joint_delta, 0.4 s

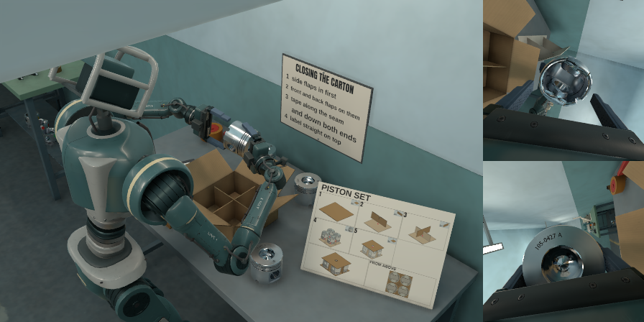R joints 25 18 -20 96 -69 54 24, 501 -17 342, 21 96 17, 0 17 -98, 105. L joints 55 54 -61 113 -55 29 36, 467 47 353, 25 -95 -17, 5 -17 98, 110. Torso joints 450. Base. Camera -421 -1113 1228, 53 64 -56, 76 -65 -2

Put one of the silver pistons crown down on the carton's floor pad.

R500500500502501499502489 L522444475456475489513500 B500500500
